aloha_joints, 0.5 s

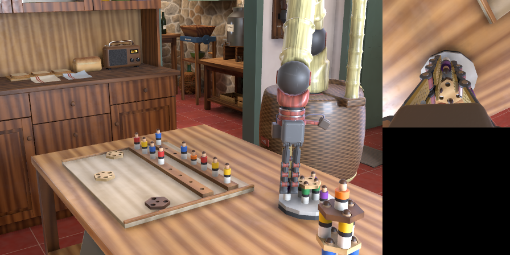R joints -54 31 32 76 -1 40 77, 406 523 66, 1 0 -100, -37 -93 0, 18. Torso joints 268. Base. Camera 981 1478 537, -30 -91 -28, -95 32 -2
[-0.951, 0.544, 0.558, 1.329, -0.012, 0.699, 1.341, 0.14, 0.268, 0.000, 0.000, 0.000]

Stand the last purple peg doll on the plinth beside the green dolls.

[-0.952, 0.552, 0.557, 1.324, -0.014, 0.701, 1.343, 0.21, 0.268, 0.000, 0.000, 0.000]
